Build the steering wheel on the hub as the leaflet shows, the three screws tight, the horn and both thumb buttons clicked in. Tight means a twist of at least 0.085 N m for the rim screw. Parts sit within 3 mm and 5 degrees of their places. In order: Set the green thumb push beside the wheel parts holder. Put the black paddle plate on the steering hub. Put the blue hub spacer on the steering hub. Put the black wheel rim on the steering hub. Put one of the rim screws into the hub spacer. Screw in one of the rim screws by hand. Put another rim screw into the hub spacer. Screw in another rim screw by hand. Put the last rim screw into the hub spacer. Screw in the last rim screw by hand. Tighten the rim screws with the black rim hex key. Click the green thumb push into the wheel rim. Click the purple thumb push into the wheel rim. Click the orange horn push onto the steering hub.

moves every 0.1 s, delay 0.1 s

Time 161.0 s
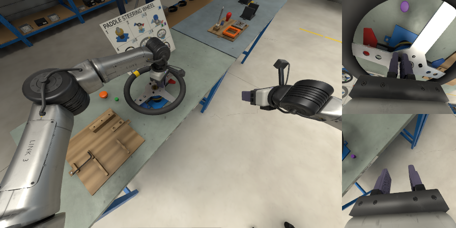C563 R581600323487576563598500521044e646566237 L487617351500600500445500416009e426564297 E500563

L501501500500559500500
L500501500500559500500
L500501500499558500500
L500501500499558500500
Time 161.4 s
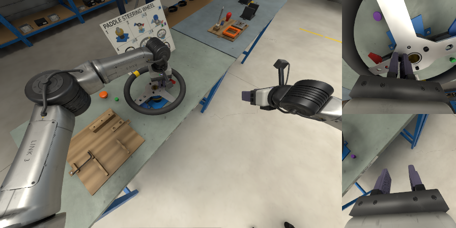C563 R581600323487576563598500521044e646566237 L487617351500600500401500485009e426566297 E500563

L500501500500555500510
L500501500500536500509
hold
L500501500500502500500
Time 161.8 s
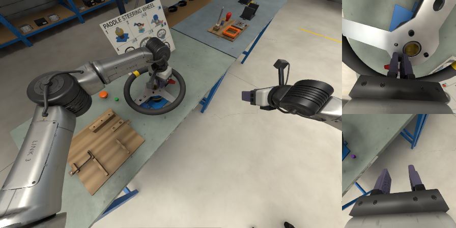C563 R581600323487576563598500521044e646566237 L487617351500600500416500554009e426567297 E500563

L500500500
hold
hold
hold
L500500500500476500500e502495501
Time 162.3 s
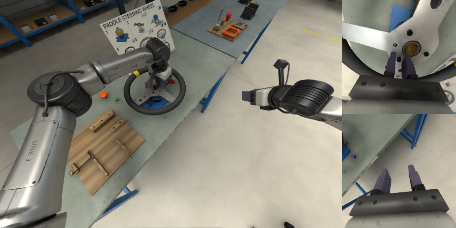C563 R581600323487576563598500521044e646566237 L487617351500600500417500556018e426567297 E500563

L500500500500452500500
L500499500500441500500
L500500500500440500500
L500500500500439500500
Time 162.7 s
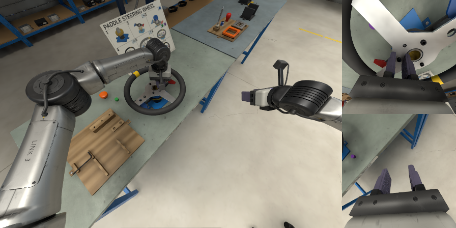C563 R581601323487576563598500521044e646566237 L487618351500600500400500494018e426566297 E500563

L500500500500440500500
L500499500500440500500
L500500500500440500500
L500500500500440500500
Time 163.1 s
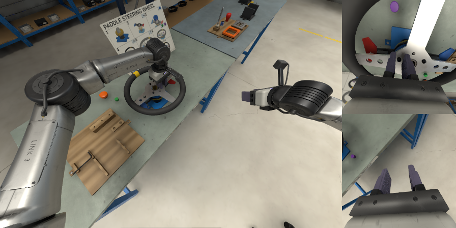C563 R581601323487576563598500521044e646566237 L487618351500600500440500420018e426565297 E500563

L500500500500440500500e501494500
L500500500500440500500
L500500500500440501500
L500500500500440500500
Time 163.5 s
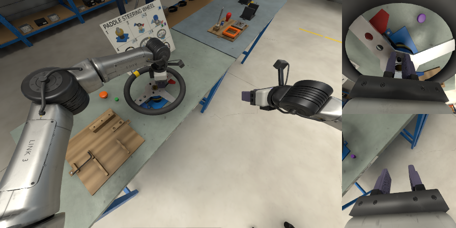C563 R581600323487576563598500521044e646566237 L487618351500600499522499403018e426563297 E500563

L500500500501440500500
L500500500500440500500
L500500500500440500500
L500500500500440500500
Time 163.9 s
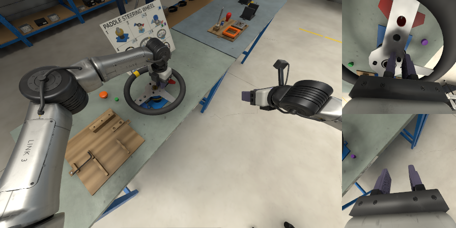C563 R581600323487576563598500521044e646566237 L487617351500600500589500454018e426562297 E500563

L500500500500440500500
L500500500500440500500e501493499
L500500500500440500500
L500499500500440500500
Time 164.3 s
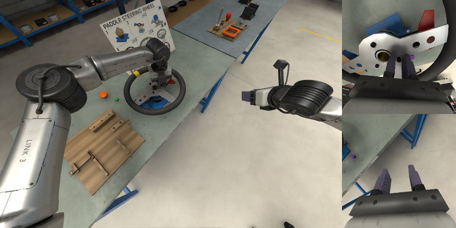C563 R581600323487576563598500521044e646566237 L487617351500600500592500538018e427561297 E500563

L500500500500440500500
L500500500500440500500
L501500500500440500482
L500500500499440500500
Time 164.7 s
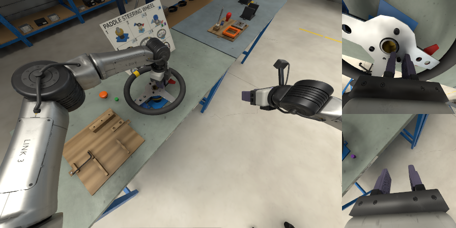C563 R581600323487576563598500521044e646566237 L487617351500600500531500595018e427559297 E500563

L500500500499444500500
L500500500500464500500
L500500500500486500500
hold
